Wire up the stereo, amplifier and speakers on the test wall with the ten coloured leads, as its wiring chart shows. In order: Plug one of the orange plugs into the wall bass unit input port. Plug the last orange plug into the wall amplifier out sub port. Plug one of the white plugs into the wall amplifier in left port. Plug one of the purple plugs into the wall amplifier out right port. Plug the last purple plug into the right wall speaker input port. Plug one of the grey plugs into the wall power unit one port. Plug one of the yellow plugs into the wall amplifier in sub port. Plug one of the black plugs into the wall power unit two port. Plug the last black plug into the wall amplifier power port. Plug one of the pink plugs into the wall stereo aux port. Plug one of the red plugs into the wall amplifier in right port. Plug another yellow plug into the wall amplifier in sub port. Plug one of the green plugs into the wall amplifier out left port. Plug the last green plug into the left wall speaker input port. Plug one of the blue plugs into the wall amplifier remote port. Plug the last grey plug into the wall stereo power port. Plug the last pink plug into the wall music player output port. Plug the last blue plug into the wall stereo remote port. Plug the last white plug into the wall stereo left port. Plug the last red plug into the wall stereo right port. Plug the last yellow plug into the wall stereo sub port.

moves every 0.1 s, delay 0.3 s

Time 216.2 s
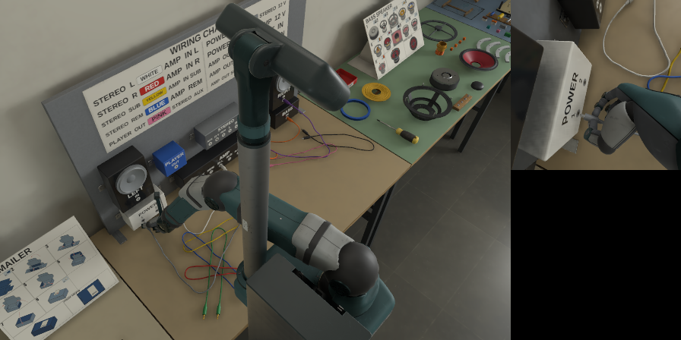C551 R404823448412548504545579542001t519535607i521556609m507546563e482706401

R500499502
R500498502
R500497503
R500497504501500500500
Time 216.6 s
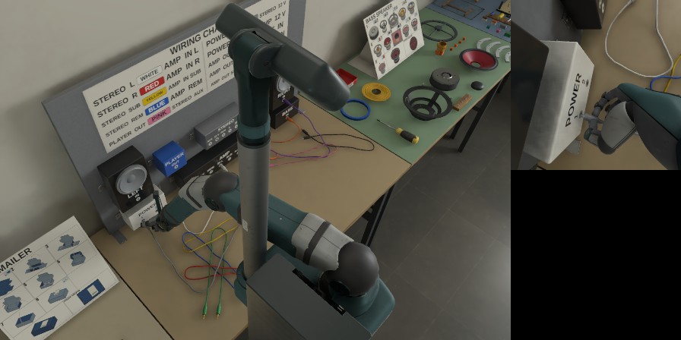C551 R403823449412548504545579542001t519535607i521556609m507546563e482707401

hold
hold
R499499500500500500500
hold
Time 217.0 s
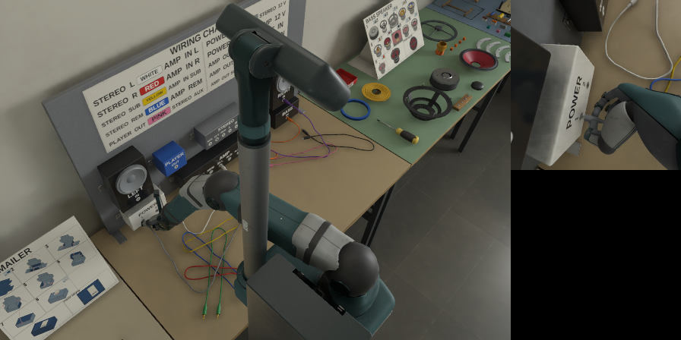C551 R404823450413548504545578543001t519535607i521556609m507546563e482706402

R499499500
Rt503515491i501485489
R498498500t504521487i502480484
R498497500
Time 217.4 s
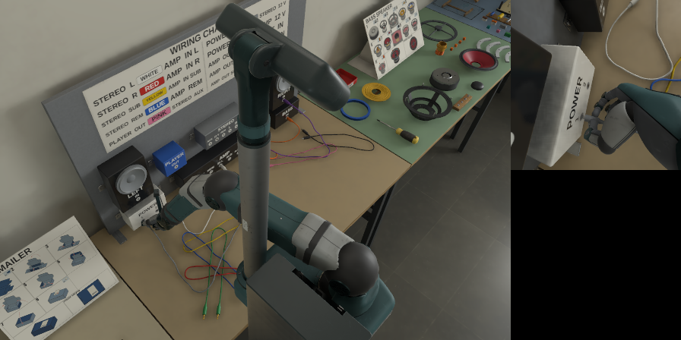C551 R404823450413548504545578543001t519535607i521556608m507546563e482706402

R497498502t504522486i505480485
R496498503i505480486
R495498505
R495499506
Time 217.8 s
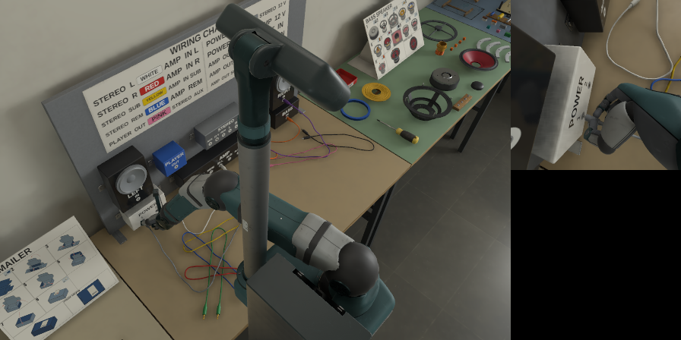C551 R403822450413548504545578543001t520535607i519556608m507546563e482706402

R494499506
R493500505
R492500505
R492498504
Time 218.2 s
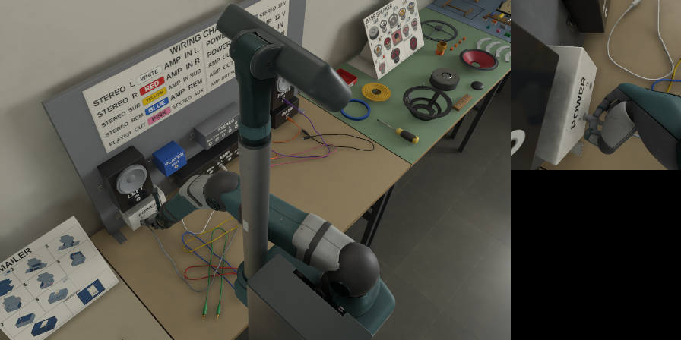C551 R403822451413549504546578543001t519535607i519556608m507546562e482707402

R492497504
R494497504
hold
hold
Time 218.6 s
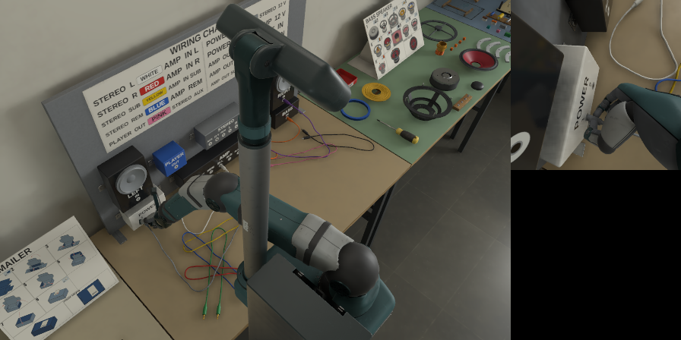C551 R402822451413549504546578542000t520535607i518556609m507546562e482708402

hold
R498498501t503519488i505481485
R501499499t502517490i504482487
R501499498t502515491i504484488
R502499497t502514492i504485489
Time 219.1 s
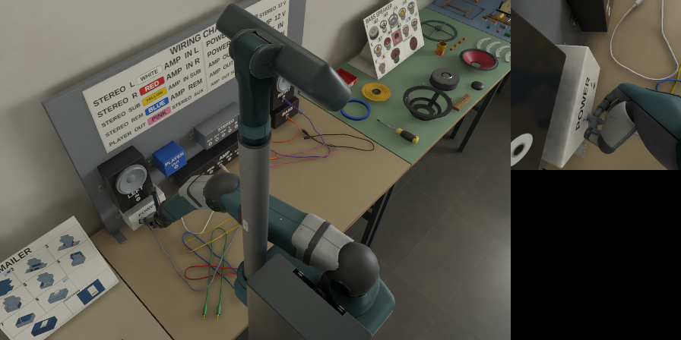C551 R402822452413549504546578542000t520536607i518556609m507546562e482708402

R501499498i503485490
Rt501510495i503489493
Rt500503498i501496498
Rt499499500i497500500
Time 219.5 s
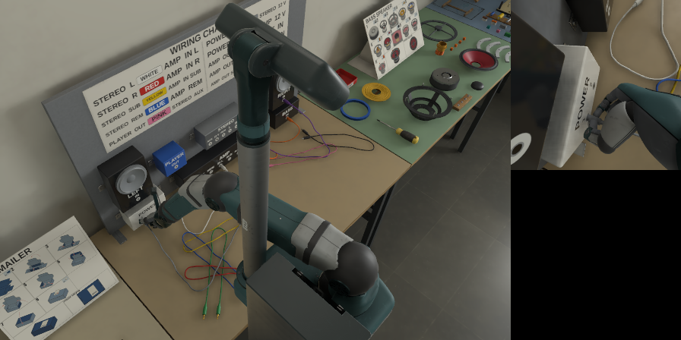C551 R402822451412548504545578543001t520535607i518556609m507546562e482708402

R499497501t499496500i493502499
Rt500494501i498504499
Rt498493500i498509498m500499505
Rt498496500i499509499m500499506
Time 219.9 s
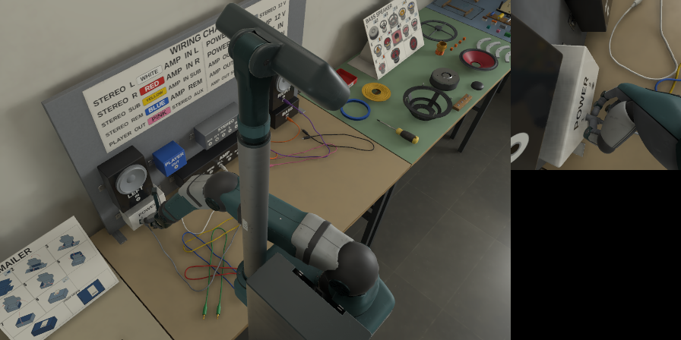C551 R402822451413548504545578542001t520536607i521557610m507546562e482708402

Ri499504499m500500506
Rm500500506
R505497499i500498500m500499505
R510495499m500499504
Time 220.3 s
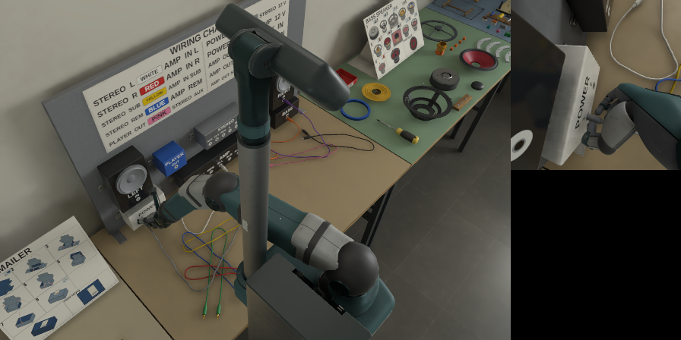C551 R402822451413548504545578543011t519529607i517566608m507545566e482708402

R514492499500501500500t499501499
R516491499500502500500
R515491499
R513493499500501500500
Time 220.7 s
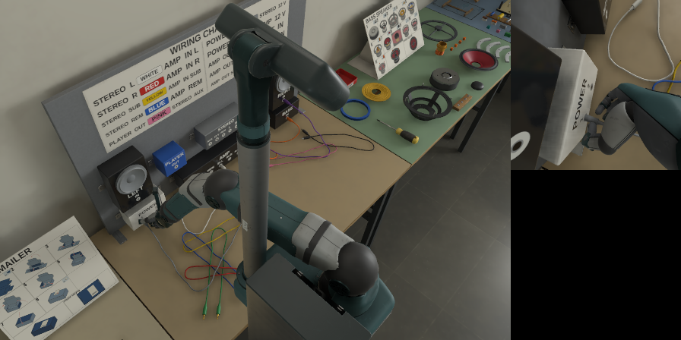C551 R404821451413548504545578543011t518528607i517565608m507544573e482705402

R508495500
hold
hold
hold
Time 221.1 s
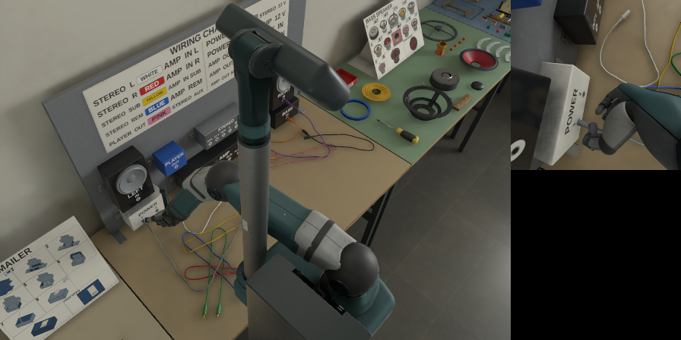C551 R410817451413548506546578542010t517529606i517565608m507544574e484698403

R507499502503496499500t500499500i500501500
R514498504506491497500
R519498505509488496500
R523498506511485495500
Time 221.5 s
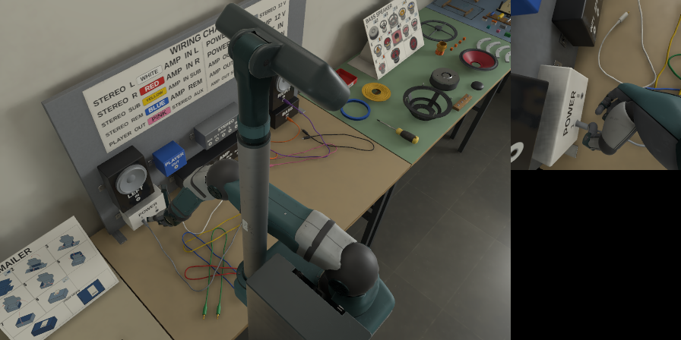C551 R411817451413548506546578543010t517529606i517565608m507544574e484698403

R528497507513482493500
R531496508515481492500
R533496508516480491500
R533496508517479490500
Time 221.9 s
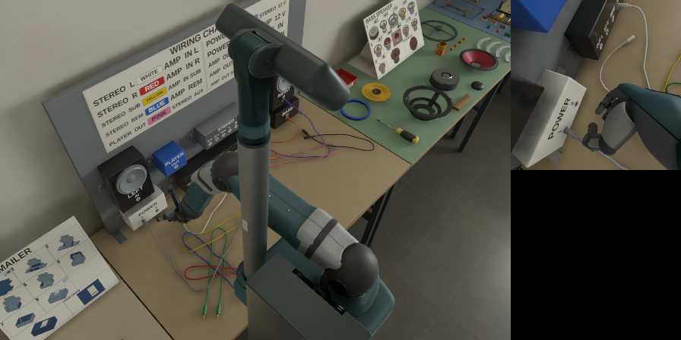C551 R420816453416554496541567562011t517528606i517566608m507544574e487694406

R533496508517479490500
R533496508517480489500
R533496508517480488500
R532496507516480487500
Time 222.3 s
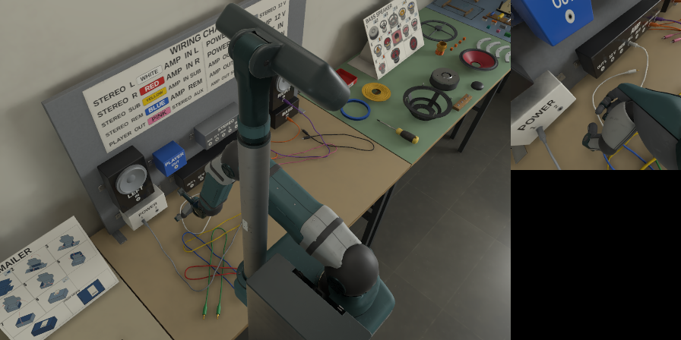C551 R435815456428568487525543587011t517528606i517566608m507544574e493689410

R532496506516481487500
R532496506517481487500
R532497506516481486500
R531496506516481485500
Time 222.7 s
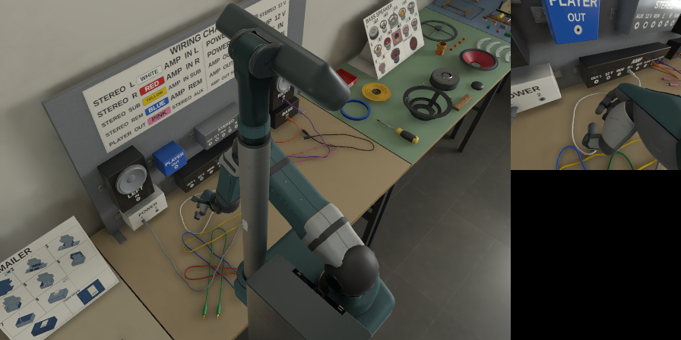C551 R450814459446583487502517599011t517528606i517566608m507544574e500684415

R531496506516482484500
R531497506516482484500
R531498506516482484500
R531498505515483483500
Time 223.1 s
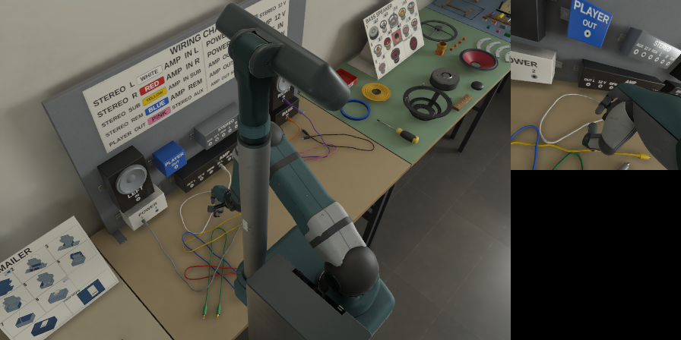C551 R465812462468595497475495597011t517528606i517566608m507544574e506681418

R531498505515483482500
R531498505515484482500
R530498505514485483500
R528499504513486483500
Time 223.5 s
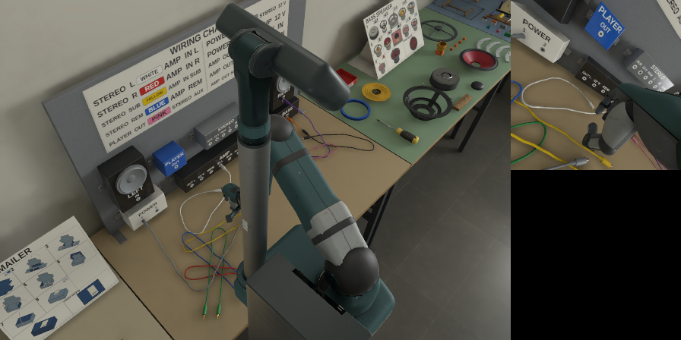C551 R479811465492599515447483583011t517528606i517566608m507544574e511678420

R527502504512488484500
R525506504510490486500
R522515504506495491500
R518523504503499496500
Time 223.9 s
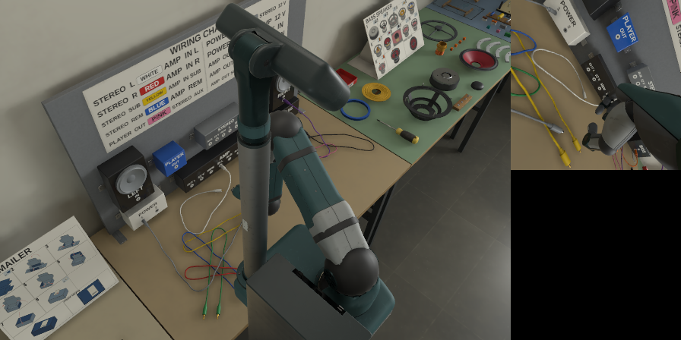C551 R493811468511593536426484565011t517528606i517566608m507544574e516677422

R514524504501501498500
R511520502500502500500
R507514501
R505509501500501500500
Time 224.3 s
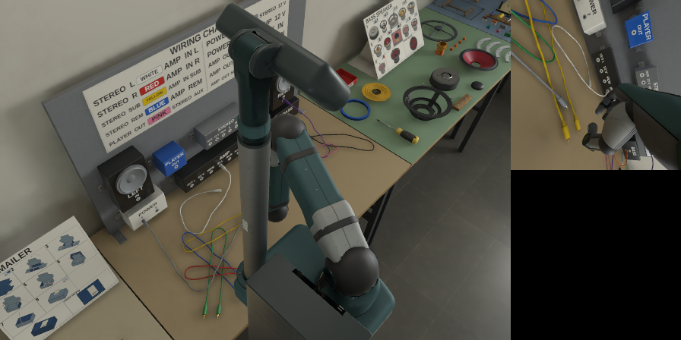C551 R502818470519588544420488559011t517528606i517566608m507544574e519684427

R503505501
R501502500
hold
hold
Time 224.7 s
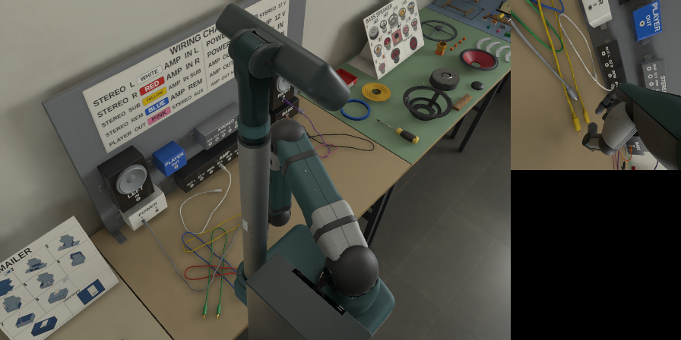C551 R504824471520588543422488561011t517528606i517566608m507544574e520691430

hold
R501504501498503502500
R501509501495506504500
R501512500494507505500
R500512500495507505500
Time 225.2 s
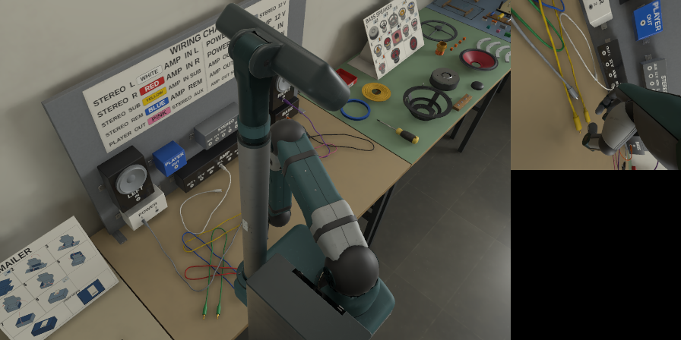C551 R504824471520588543422488561011t517528606i517566608m507544574e520691430

R500513501496505504500
R500515500497503502500
R500512500
R500509499
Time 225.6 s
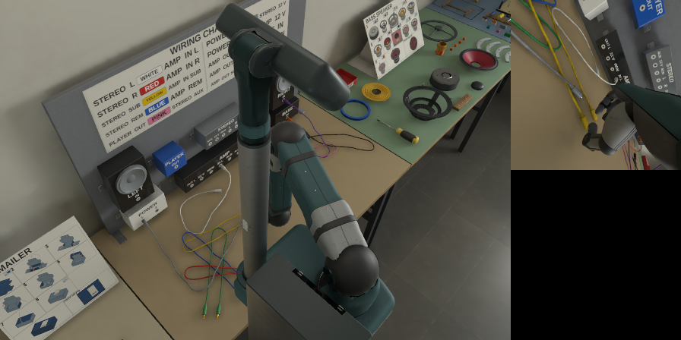C551 R505829471518592535429488569011t517528606i517566608m507544574e520694431

R500504500
Rt500499501
hold
Rt501504501i501495500
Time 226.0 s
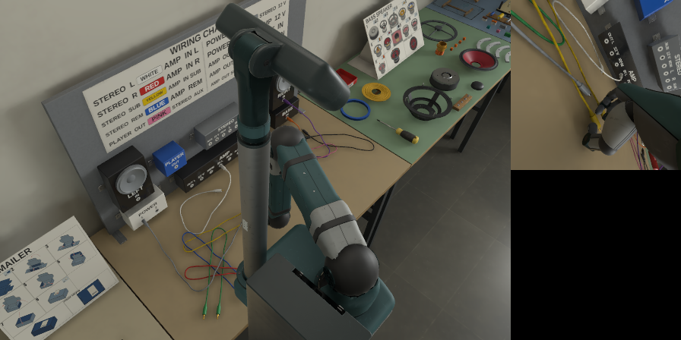C551 R505834471517593532431488571011t517529606i517566608m507544574e520699432

hold
Ri501495500
Ri500495500
Rt500501501i500495500
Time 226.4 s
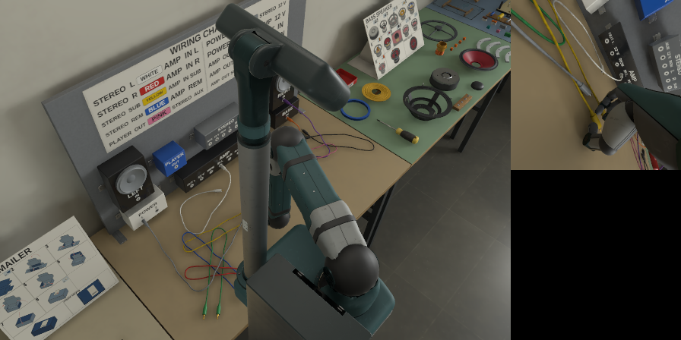C551 R505834471517593532431488571009t517530606i518564608m507544574e520699432

Rt500502501i500495500
Rt500503501
Rt501500500i500499499
Rm500500498
